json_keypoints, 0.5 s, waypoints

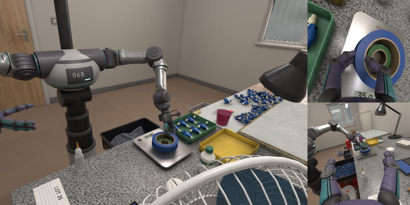R 347 -225 1001, 16 98 -7, 97 -17 -14, 83, tips 0 -50 96, 8 49 97, -8 49 97. L 434 252 793, 52 -8 -85, 22 -95 23, 11, tips 0 13 96, 8 -9 96, -8 -11 96. Camera 879 -267 1244, -68 62 -40, 66 75 5
{"right": {"points": [327.5, -343.2, 1009.6, 296.7, -216.2, 1008.7, 397.3, -233.9, 993.8], "thumb": [0.0, -49.8, 96.1], "index": [7.6, 49.0, 96.9], "middle": [-7.6, 49.0, 96.9]}, "left": {"points": [371.5, 262.3, 894.6, 437.7, 237.4, 796.4, 430.9, 266.9, 789.3], "thumb": [0.0, 12.5, 95.7], "index": [7.6, -9.2, 95.9], "middle": [-7.6, -10.6, 96.1]}}

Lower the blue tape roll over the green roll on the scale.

{"right": {"points": [327.3, -343.1, 1009.7, 296.5, -216.2, 1008.8, 397.1, -233.8, 993.8]}, "left": {"points": [371.6, 262.4, 883.6, 436.8, 242.6, 784.2, 432.4, 261.6, 779.6], "thumb": [0.0, -2.0, 88.7], "index": [7.6, 1.0, 91.7], "middle": [-7.6, 2.4, 90.1]}}
